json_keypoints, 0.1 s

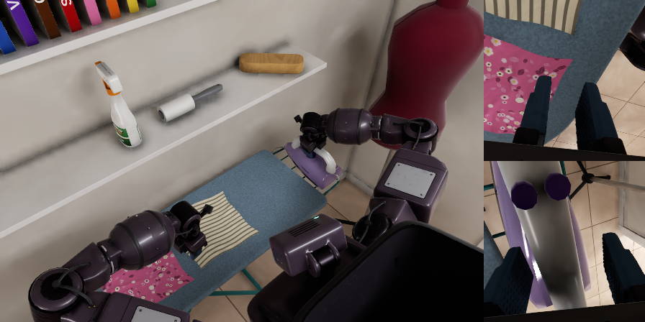R 597 -515 989, 7 -35 -94, -1 -94 35, 65. L 516 116 1013, 1 1 -100, -99 -16 -1, 26. Camera -24 328 1984, 55 -42 -72, -63 -78 -2
{"right": {"points": [589.2, -473.4, 1101.3, 597.4, -474.8, 974.2, 596.9, -554.9, 1003.8]}, "left": {"points": [515.1, 115.3, 1132.8, 493.2, 112.7, 1012.6, 538.5, 120.1, 1013.0]}}

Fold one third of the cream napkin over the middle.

{"right": {"points": [587.7, -470.9, 1104.7, 595.5, -471.3, 977.6, 594.4, -551.6, 1006.5]}, "left": {"points": [514.6, 115.5, 1133.8, 492.9, 112.9, 1013.6, 538.2, 120.3, 1014.0]}}
